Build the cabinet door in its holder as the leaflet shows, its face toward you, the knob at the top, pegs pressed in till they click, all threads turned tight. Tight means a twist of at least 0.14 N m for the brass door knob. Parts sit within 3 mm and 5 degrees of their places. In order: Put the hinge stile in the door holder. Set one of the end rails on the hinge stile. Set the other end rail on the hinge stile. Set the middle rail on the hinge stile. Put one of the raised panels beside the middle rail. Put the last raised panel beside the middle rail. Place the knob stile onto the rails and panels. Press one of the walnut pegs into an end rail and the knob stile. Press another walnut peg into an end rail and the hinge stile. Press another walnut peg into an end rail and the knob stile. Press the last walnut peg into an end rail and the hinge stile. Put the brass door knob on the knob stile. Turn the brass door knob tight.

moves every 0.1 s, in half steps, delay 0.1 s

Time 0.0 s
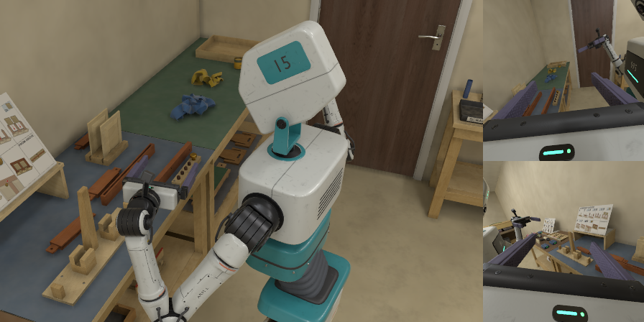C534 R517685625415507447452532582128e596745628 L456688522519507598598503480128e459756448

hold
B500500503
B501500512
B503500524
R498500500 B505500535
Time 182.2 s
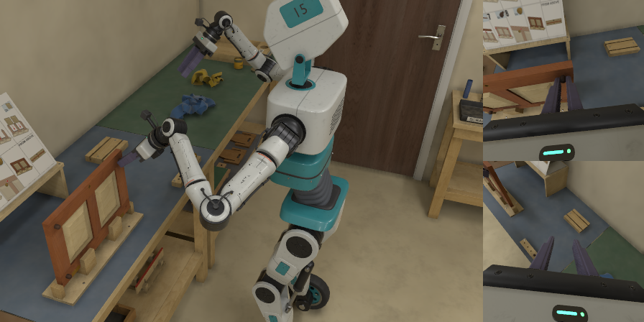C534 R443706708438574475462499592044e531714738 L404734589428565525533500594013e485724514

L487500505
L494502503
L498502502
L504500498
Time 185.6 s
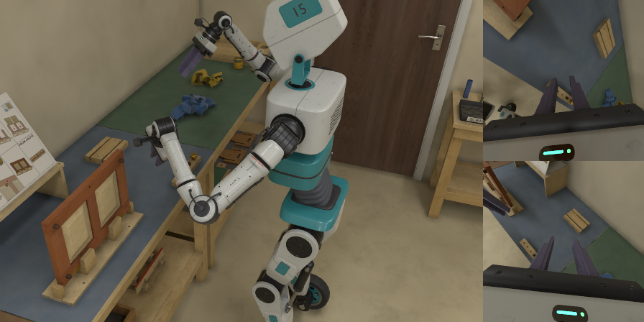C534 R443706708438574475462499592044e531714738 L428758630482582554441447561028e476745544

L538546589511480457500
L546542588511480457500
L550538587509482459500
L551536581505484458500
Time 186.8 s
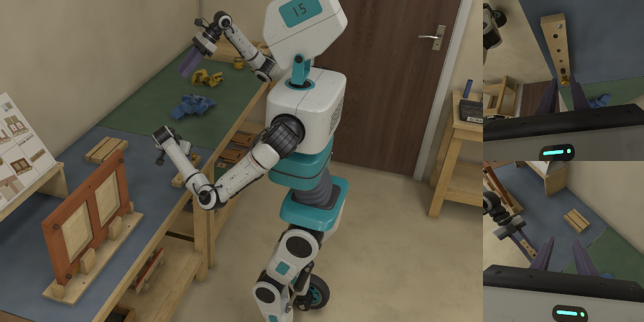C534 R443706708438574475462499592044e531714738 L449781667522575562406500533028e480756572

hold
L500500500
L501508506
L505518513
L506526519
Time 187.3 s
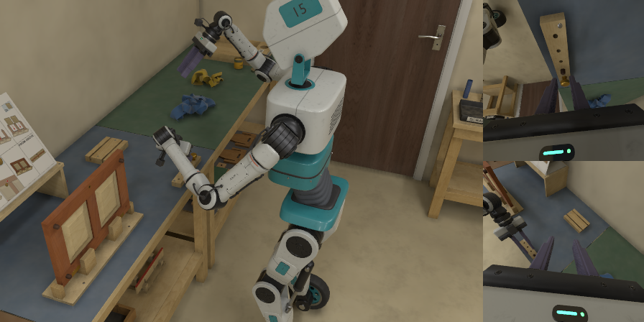C534 R443706708438574475462499592044e531714738 L450782668522575562406500533028e481756572

L507532523
L509530523
L508528521
L506520517
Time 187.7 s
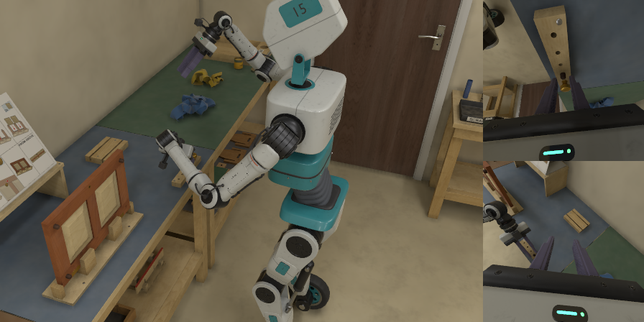C534 R443706708438574475462499592044e531714738 L451788673522575562406500533028e482757575

L505512511
L502506504
hold
hold
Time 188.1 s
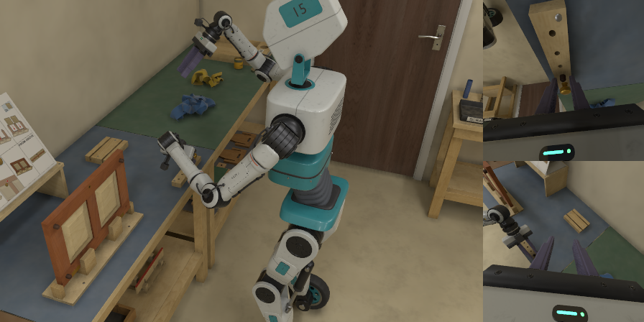C534 R443706708438574475462499592044e531714738 L452791675522575562406500533028e483758576

hold
L500500500500500502472
hold
L500500500500500500500
hold
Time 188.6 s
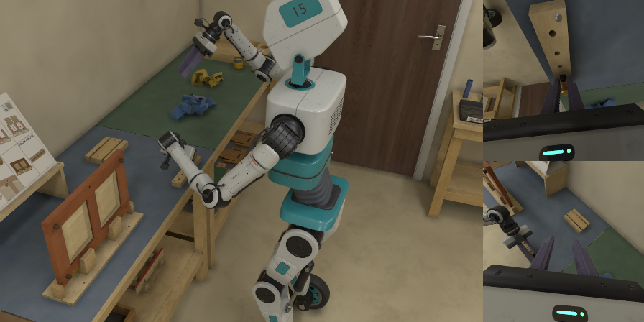C534 R443706708438574475462499592044e531714738 L452791675521576562406499533013e483758576

hold
hold
hold
hold
L500482500
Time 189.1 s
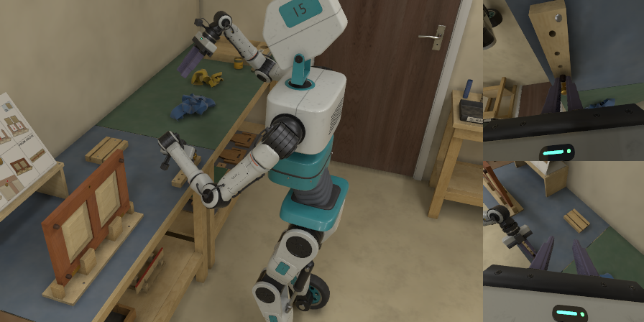C534 R443706708438574475462499592044e531714738 L452791675522575562406500533012e483758576

L500464498502500502500
L497448492505504511500
L492440481510510521500
L487446456514516532500
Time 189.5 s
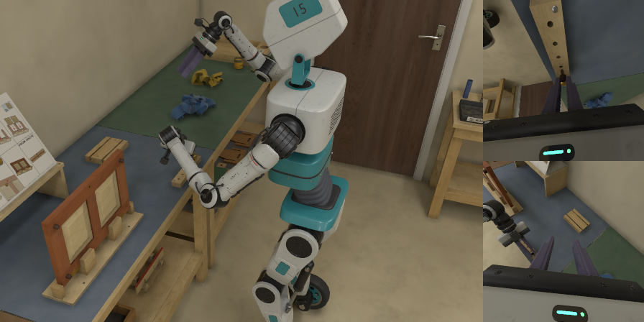C534 R443706708438574475462499592044e531714738 L451782674518575564407493535012e482757575

L482460429517520540500e515512421
L478474411517520546500
L475488402512518548500
L476498398508518547500
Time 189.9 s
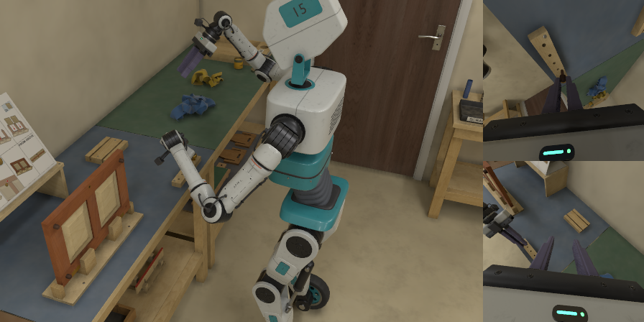C534 R443706708438574475462500592044e531714738 L447774657503571571420459544012e485758558

L474504396507516545500
L474508396505514545500
L472512396501512546500
L472514396496512548500e565476413
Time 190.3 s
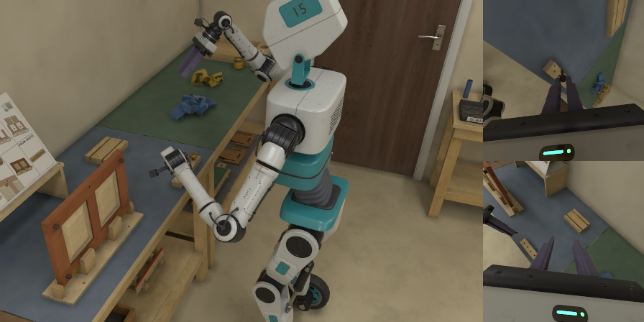C534 R443706708438574475462500592044e531714738 L441775634487566574445433550012e495756534

L470514398494512548500
L466516397492512547500
L464518397488510549500
L460518400484510550500
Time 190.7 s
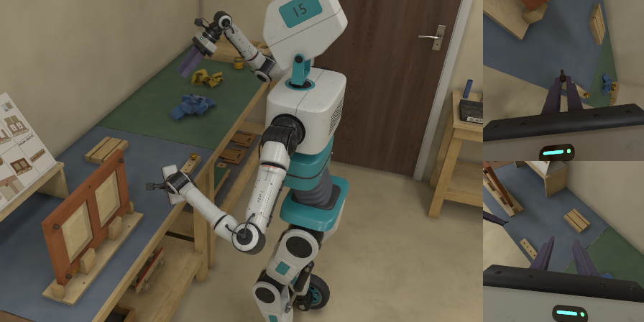C534 R443706708438574475462500592044e531714738 L433779608467561573481421558012e513748513

L455518406482508550500
L449518417478508548500
L448516433476506546500
L447514455479504538500
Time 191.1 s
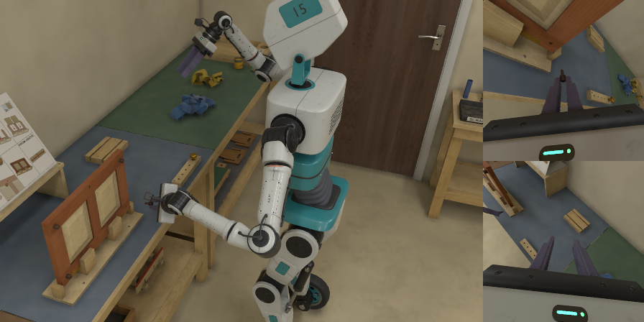C534 R443706708438574475462500592044e531714738 L424782591452557567510428569012e521745508

L449510476482504530500
L457506493485502522500
L468504500490500515500
L484502502495500507500
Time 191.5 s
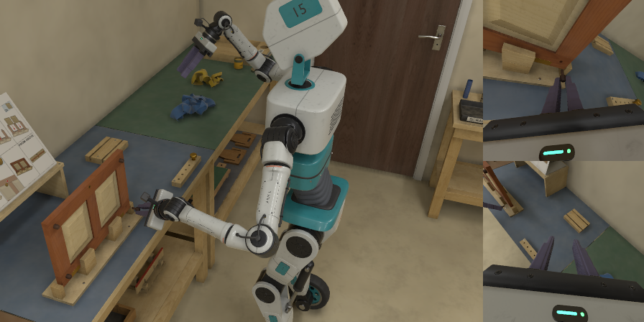C534 R443706708438574475462499592044e531714738 L414784587442554561526441576012e519746509

hold
hold
L500500500
L496498502500498500500
L492498503
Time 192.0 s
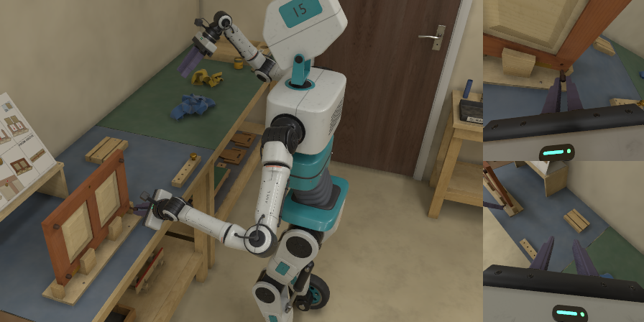C534 R443706708438574475462499592044e531714738 L412784587441553561527442577012e518747511

L489498505500496502500
L489498505
L489498505500498502500
L490500503
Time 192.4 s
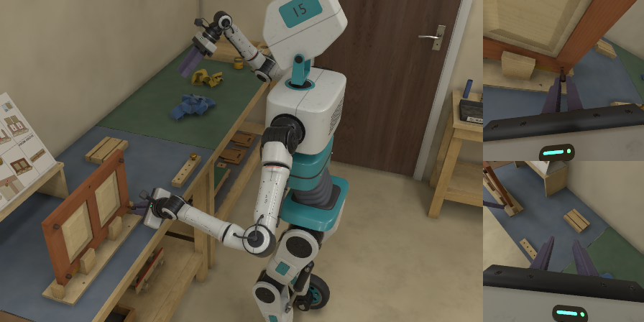C534 R443706708438574475462499592044e531714738 L410783588439553559526443578012e517748512

L490500503502498500500
L490500503
L490500503
L490500501
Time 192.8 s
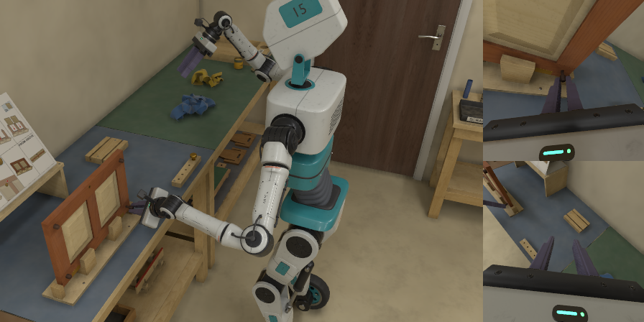C534 R443706708438574475462499592044e531714738 L408783589438552559526442578012e515749513

L492500501
hold
hold
hold
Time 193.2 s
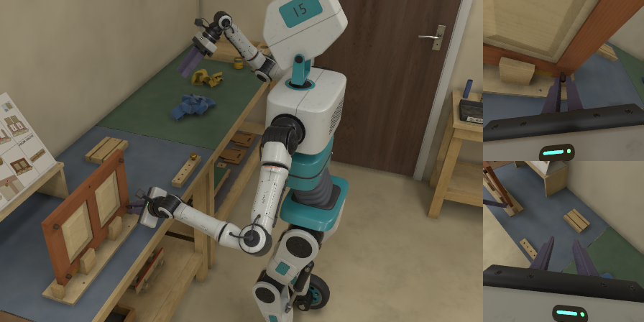C534 R443706708438574475462499592044e531714738 L407783589438552559526442578013e515750513

L494500501
L490500503
L488500503
L488500503
